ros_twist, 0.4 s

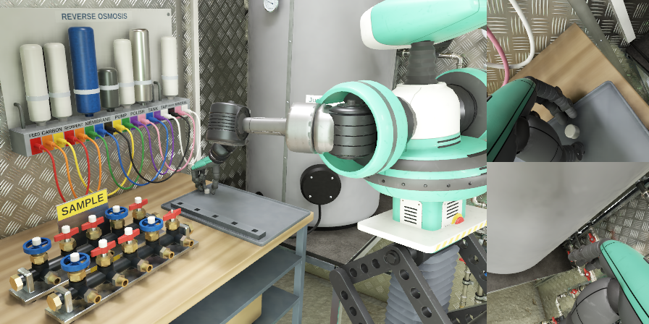R 264 -355 400, -1 0 -100, 88 -48 -1, 96, tips 15 -12 123, 21 106 124, 4 106 125, -13 107 122, -28 104 102. L 672 173 19, 0 0 -100, -96 -27 0, 30, tips 15 -24 125, 24 -69 126, 6 -69 125, -9 -40 66, -21 -39 59. Base. Camera -539 911 597, 76 -56 -32, -59 -81 1

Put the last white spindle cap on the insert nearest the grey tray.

right_twist: {linear: {x: 0.000, y: 0.000, z: 0.000}, angular: {x: 0.00, y: 0.00, z: 0.00}}
right_gripper: {position: 0.096}
right_thumb: {thumb_x: 0.000, thumb_y: 0.000, thumb_z: 0.000}
right_index: {index_x: 0.000, index_y: 0.000, index_z: 0.000}
right_middle: {middle_x: 0.000, middle_y: 0.000, middle_z: 0.000}
right_ring: {ring_x: 0.000, ring_y: 0.000, ring_z: 0.000}
right_little: {little_x: 0.000, little_y: 0.000, little_z: 0.000}
left_twist: {linear: {x: 0.000, y: -0.002, z: 0.005}, angular: {x: 0.00, y: 0.00, z: 0.00}}
left_gripper: {position: 0.015}
left_thumb: {thumb_x: 0.000, thumb_y: -0.020, thumb_z: 0.000}
left_index: {index_x: 0.001, index_y: 0.022, index_z: 0.001}
left_middle: {middle_x: 0.000, middle_y: 0.021, middle_z: -0.001}
left_ring: {ring_x: 0.000, ring_y: 0.000, ring_z: 0.000}
left_little: {little_x: 0.000, little_y: 0.000, little_z: 0.000}
cmd_vel: {linear: {x: 0.000, y: 0.000}, angular: {z: 0.000}}
